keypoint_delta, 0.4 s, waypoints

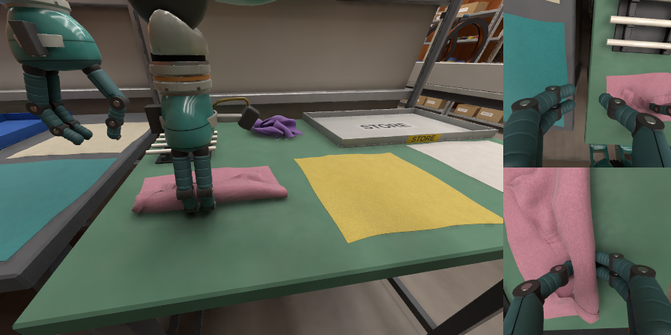R -75 179 217, 0 100 0, 14 1 -99, 24, tips 0 -23 146, 12 18 147, -12 19 147. L -249 100 276, 1 100 -2, 99 -1 16, 30, tips 0 24 146, 12 -23 147, -12 -23 146. Base. Head -9 31. Camera 201, 0 52 85, 100 0 0

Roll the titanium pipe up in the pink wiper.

R501501491502501485498500514t500516494i500489496m500489496 L500500500505500500496500499t500500500i500500500m500500500 B500500500
